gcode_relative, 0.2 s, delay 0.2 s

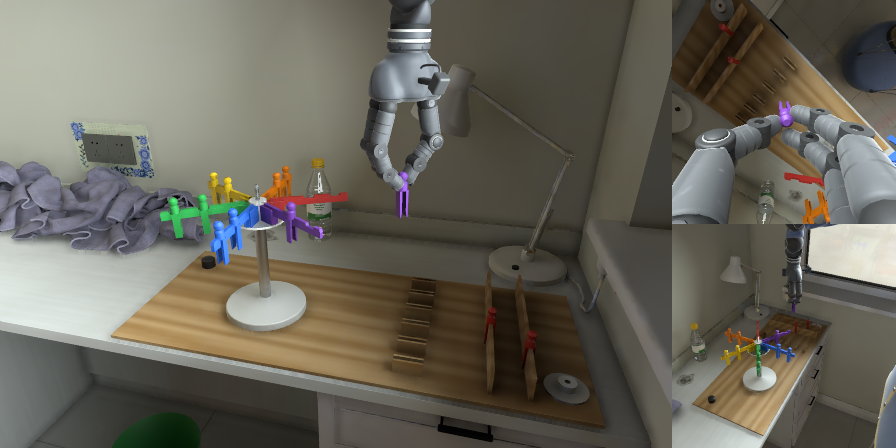R 644 -531 327, -2 1 -100, -62 79 2, 2, tips 0 -13 176, 15 16 178, -15 7 176. Base. Camera -56 -615 558, 88 24 -41, 25 -97 -1

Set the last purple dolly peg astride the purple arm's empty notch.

G91 G1 X-8.4 Y46.8 Z4.2 A0.2 B0.0 C5.5 S0.0
